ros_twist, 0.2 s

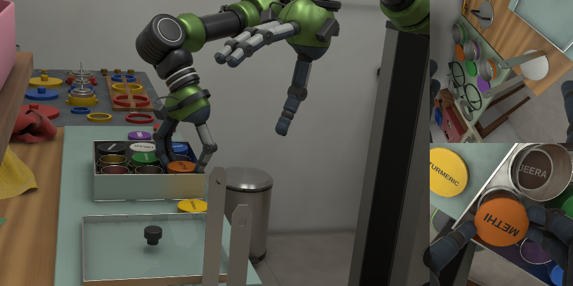R 404 44 73, 1 -1 -100, 69 -72 2, 50, tips 0 -34 145, 12 34 146, -12 33 146. L 369 361 286, 62 31 -72, -65 -31 -69, 126, tips 0 75 145, 12 -74 147, -12 -74 147. Base. Camera 606 1110 457, -23 -93 -30, -97 22 7

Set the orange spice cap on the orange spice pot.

right_twist: {linear: {x: 0.002, y: -0.002, z: 0.001}, angular: {x: 0.00, y: 0.00, z: 0.00}}
right_gripper: {position: 0.036}
right_thumb: {thumb_x: 0.000, thumb_y: -0.017, thumb_z: 0.004}
right_index: {index_x: 0.000, index_y: 0.015, index_z: 0.003}
right_middle: {middle_x: 0.000, middle_y: 0.010, middle_z: 0.001}
left_twist: {linear: {x: 0.000, y: 0.000, z: 0.000}, angular: {x: 0.00, y: 0.00, z: 0.00}}
left_gripper: {position: 0.126}
left_thumb: {thumb_x: 0.000, thumb_y: 0.000, thumb_z: 0.000}
left_index: {index_x: 0.000, index_y: 0.000, index_z: 0.000}
left_middle: {middle_x: 0.000, middle_y: 0.000, middle_z: 0.000}
cmd_vel: {linear: {x: 0.000, y: 0.000}, angular: {z: 0.00}}
